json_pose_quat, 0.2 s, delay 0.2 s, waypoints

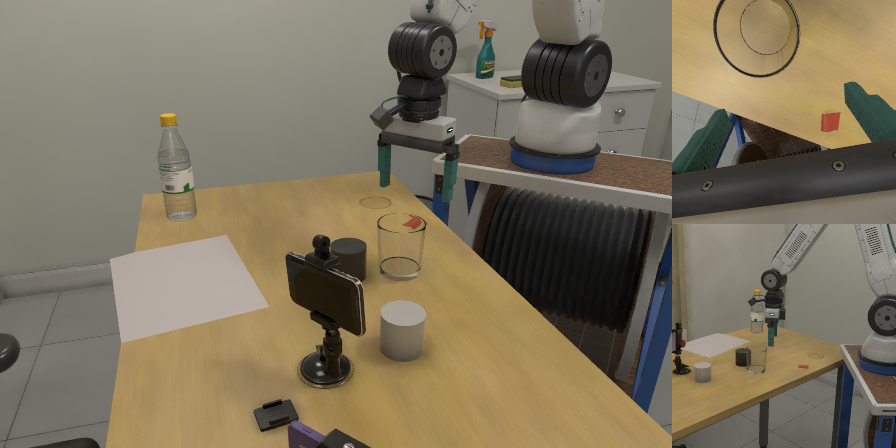R 617 -186 134, 0 0 -100, -12 -99 0, 110. Camera 1437 140 470, -78 -46 -42, -50 86 -1
{"arm": {"position": [0.617, -0.186, 0.134], "rotation": [0.001, -0.998, 0.062, 0.001], "gripper": 0.110}}

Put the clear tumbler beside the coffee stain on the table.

{"arm": {"position": [0.659, -0.183, 0.128]}}
